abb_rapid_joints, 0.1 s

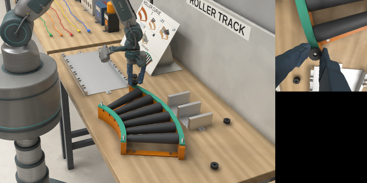R joints 32 39 117 0 24 -94, 436 -249 937, -1 0 -100, -89 46 1, 26. Torso joints 295. Base. Camera -552 -1433 1838, 56 64 -52, 77 -64 3
MoveAbsJ [31.6,38.8,117.2,-0.2,24.1,-94.3], vmax, fine, tool0;
g_MoveTo 26.5;
Set_torso [294.8];
Set_base [0.0,0.0,0.0];

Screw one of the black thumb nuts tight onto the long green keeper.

MoveAbsJ [31.1,38.8,117.3,0.6,24.0,-63.4], vmax, fine, tool0;
g_MoveTo 0.6;
Set_base [0.0,-0.1,0.0];
